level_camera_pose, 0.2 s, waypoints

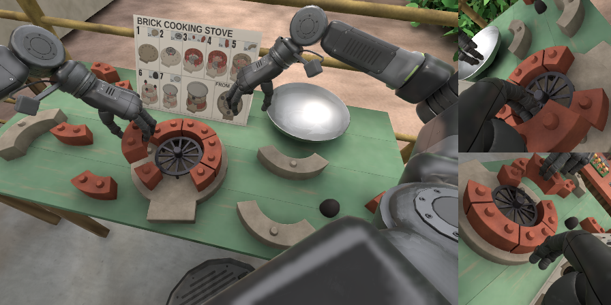R 68 392 423, 1 100 0, -99 1 -13, 64, tips 15 7 125, 23 86 126, 6 86 125, -10 40 66, -22 39 60. L -221 402 331, 0 100 0, -100 0 0, 44, tips 15 -17 124, 23 -75 125, 6 -75 125, -10 -42 56, -22 -42 51. Base. Head -29 52. Camera 1342, 3 82 57, 100 -3 0
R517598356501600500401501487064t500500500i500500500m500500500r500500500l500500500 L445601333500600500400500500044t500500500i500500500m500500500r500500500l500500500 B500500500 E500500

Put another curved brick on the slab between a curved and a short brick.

L444606333500600500400500501029t502466490i499518496m499517495r500501501l501501501
